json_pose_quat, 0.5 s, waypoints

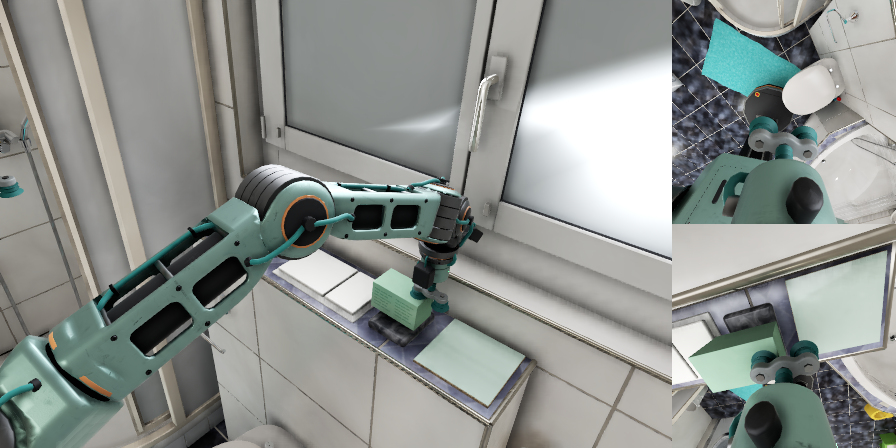R 461 -756 94, 1 2 -100, -71 -70 -2, 0. L 456 -57 331, 0 0 -100, 0 -100 0, 40. Camera -200 -547 668, 85 -4 -52, -4 -100 1
{"right": {"position": [0.461, -0.756, 0.094], "rotation": [0.011, -0.922, 0.386, -0.003], "gripper": 0.000}, "left": {"position": [0.456, -0.057, 0.331], "rotation": [0.000, -1.000, 0.000, 0.001], "gripper": 0.040}}

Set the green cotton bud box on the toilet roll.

{"right": {"position": [0.461, -0.756, 0.124], "rotation": [-0.005, -0.923, 0.386, 0.004]}, "left": {"position": [0.455, -0.056, 0.332], "rotation": [0.000, -1.000, 0.000, 0.000]}}
